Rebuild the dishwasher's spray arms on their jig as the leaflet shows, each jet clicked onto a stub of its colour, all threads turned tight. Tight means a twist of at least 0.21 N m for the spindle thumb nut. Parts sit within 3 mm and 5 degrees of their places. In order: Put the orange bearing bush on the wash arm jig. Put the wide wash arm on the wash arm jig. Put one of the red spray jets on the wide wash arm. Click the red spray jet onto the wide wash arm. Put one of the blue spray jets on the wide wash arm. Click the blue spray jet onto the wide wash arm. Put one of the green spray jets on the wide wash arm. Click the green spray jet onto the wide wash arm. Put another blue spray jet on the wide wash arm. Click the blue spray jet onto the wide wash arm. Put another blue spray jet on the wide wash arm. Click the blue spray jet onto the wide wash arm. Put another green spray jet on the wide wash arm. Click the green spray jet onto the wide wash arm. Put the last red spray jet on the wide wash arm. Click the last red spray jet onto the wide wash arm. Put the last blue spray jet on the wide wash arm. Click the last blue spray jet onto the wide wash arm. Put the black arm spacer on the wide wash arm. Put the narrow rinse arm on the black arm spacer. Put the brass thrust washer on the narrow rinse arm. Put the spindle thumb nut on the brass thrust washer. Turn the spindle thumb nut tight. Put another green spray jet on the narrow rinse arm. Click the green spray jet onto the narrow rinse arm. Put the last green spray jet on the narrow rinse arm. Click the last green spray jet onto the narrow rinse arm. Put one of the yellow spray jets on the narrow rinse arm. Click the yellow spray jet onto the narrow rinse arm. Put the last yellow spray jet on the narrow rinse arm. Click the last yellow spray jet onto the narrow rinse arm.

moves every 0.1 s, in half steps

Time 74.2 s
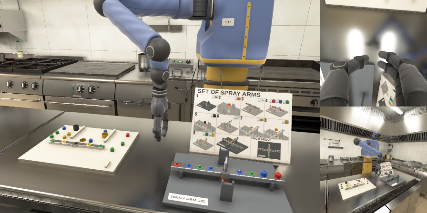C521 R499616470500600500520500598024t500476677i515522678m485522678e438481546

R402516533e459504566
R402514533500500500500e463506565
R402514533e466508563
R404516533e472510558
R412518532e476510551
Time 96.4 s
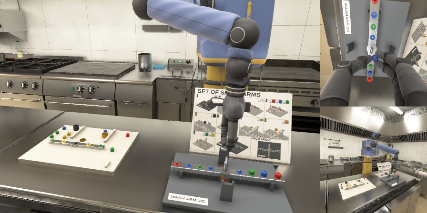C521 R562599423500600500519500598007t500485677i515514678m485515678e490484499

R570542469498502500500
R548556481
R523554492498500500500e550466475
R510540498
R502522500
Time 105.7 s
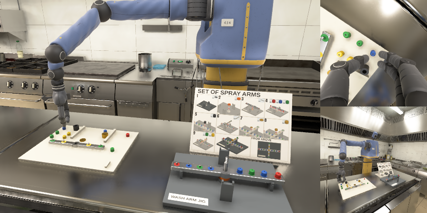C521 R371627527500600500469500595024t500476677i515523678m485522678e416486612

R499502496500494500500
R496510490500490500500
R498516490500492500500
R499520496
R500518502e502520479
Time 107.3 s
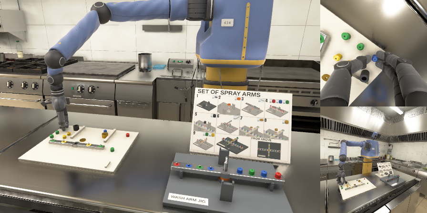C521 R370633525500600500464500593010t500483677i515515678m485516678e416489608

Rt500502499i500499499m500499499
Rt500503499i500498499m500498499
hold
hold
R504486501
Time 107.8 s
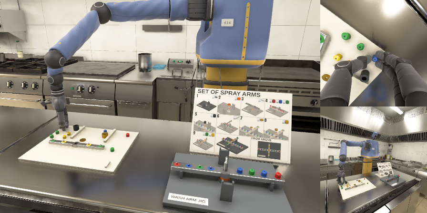C521 R370633525500600500464500593007t500485677i515514678m485515678e416489608

R510474498
R523462490
R537454481
R564456469500502500500
R583460455500506500500
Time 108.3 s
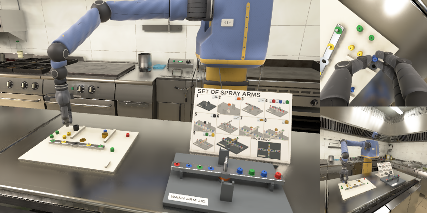C521 R381623519499600500465500594007t500485677i515514678m485515678e416487611

R596468447500508500500
R598476446502510498500
R600480446500510498500
R600480446500510500500
R600478446500510500500e507492448
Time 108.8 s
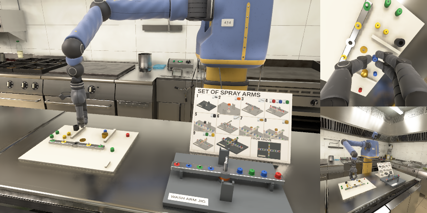C521 R407618504499600500474500597007t500485677i515514678m485515678e417486604

R600478446500510498500e506490442
R602478445500510498500
R600480446500510500500
R600480444500510500500
R602482445500510498500
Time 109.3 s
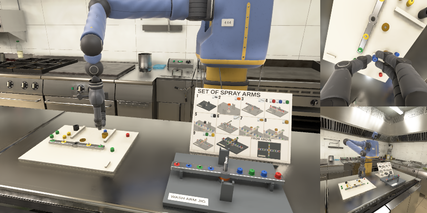C521 R433613489499600500483500599007t500485677i515514678m485515678e419484590

R600486446500510498500
R600486446500510500500e523494425
R602486445500510500500e527490420
R602486444500508498500
R602490445500508498500
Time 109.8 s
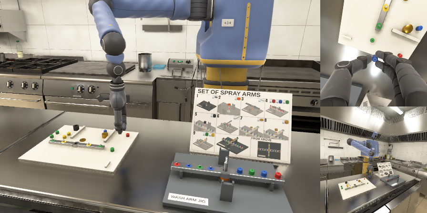C521 R460610473500600500492500600007t500485677i515514678m485515678e426483570

R602490445500510500500
R600492446500510500500
R602492444500510500500e544504415
R602496445500510500500e548506416
R602496445500510500500e551510418
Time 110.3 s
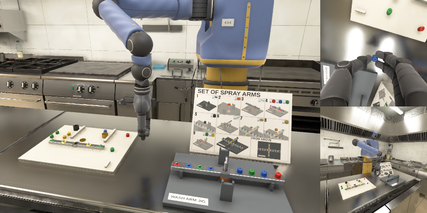C521 R487610458500600500502500600007t500485677i515514678m485515678e437483548

R600498446500510498500e551512420
R602498445498510498500e555510421
R602498445498510500500
R600500446500510500500
R602502445500510500500
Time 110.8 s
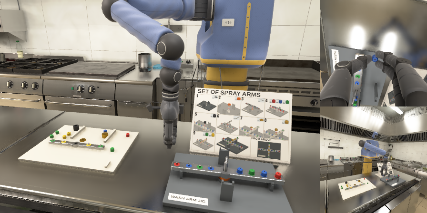C521 R514610443500600500511499599007t500485677i515514678m485515678e453486527

R602502445498510500500e574508426
R602502445498510500500
R600498446498510500500
R593502451500508500500e586492432
R583506455498506500500
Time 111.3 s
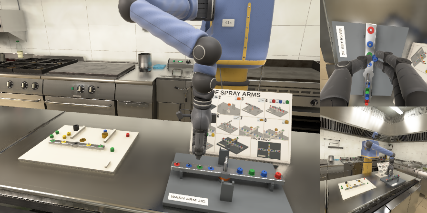C521 R540612428500600501520499598007t500485677i515514678m485515678e474486508

R565506464
R545510478
R527510489
R515510495
R508506499
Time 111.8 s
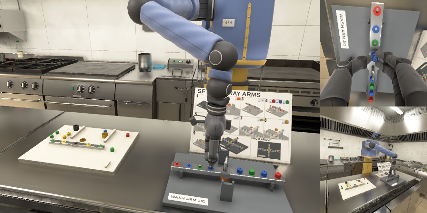C521 R549615423500600500520500598007t500485677i515514678m485515678e484488502

hold
hold
hold
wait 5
R502504502
R500510500
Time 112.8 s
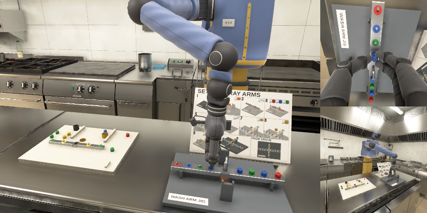C521 R549616423500600500520500598007t500485677i515514678m485515678e485489502

R500512500
R500512502
R503512504
R503510504
R502504502
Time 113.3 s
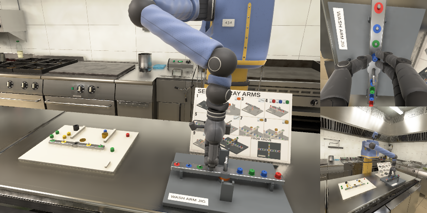C521 R548620423500600500520500598007t500485677i515514678m485515678e485491501

R502500502
hold
hold
Rt500501500i500499500m500499500
R502494502t500501500i500499500m500499500
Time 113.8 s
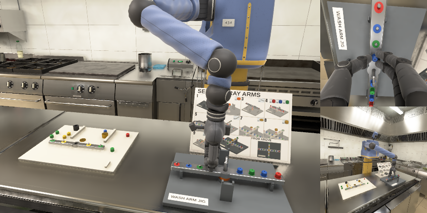C521 R548620423500600500520500598008t500484677i515514678m485515678e485492501

Rt500498500i500502500m500502500
R502492502t500497500i500503500m500503500
R503484504t500496500i500505500m500504500
R503474506t500493500i500507500m500507500
R504472511m500505500
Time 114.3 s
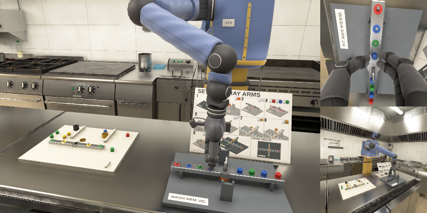C521 R548616423500600499520501598020t500478677i515520678m485521678e484490502

R505476519
R509484529
R510494535
R508506525
R504512511
